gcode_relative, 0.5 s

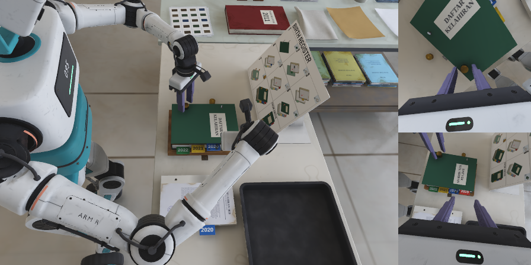R 569 -113 961, 7 49 -87, 99 -14 0, 60. L 453 144 876, 0 1 -100, -68 -74 -1, 45. Base. Camera 346 -534 1656, 14 56 -81, 98 -18 5

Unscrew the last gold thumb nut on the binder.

T2 G91 G1 X-0.3 Y0.0 Z-6.4 A0.0 B0.1 C-7.6 S45.0
